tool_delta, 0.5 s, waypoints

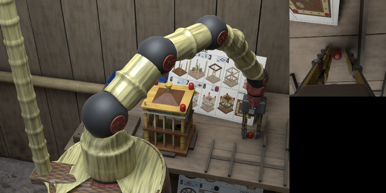R 390 1238 1450, -1 100 -1, 96 0 -28, 36. Base. Camera 1261, -3 58 81, 100 4 0

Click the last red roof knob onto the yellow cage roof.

R499500500501501500464 B500500500
